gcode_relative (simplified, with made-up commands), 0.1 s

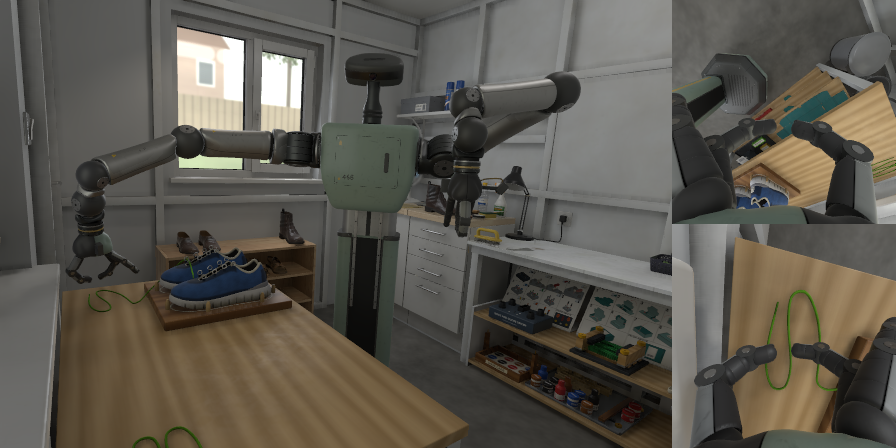R 437 -712 836, -17 -12 -98, -86 50 9, 15, tips 0 -17 129, 23 103 129, 0 15 130, -23 102 129. L 416 259 1045, 0 1 -100, 100 0 0, 15, tips 0 17 129, 23 -102 129, 0 -16 131, -23 -103 129. Base. Camera 1380 125 1216, -97 -17 -17, -18 98 5

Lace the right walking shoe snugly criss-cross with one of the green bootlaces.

T1 G91 G1 X11.1 Y5.4 Z-7.6 A0.0 B0.0 C0.4 S14.4
T2 G91 G1 X0.0 Y0.0 Z0.0 A0.0 B0.0 C0.0 S15.1
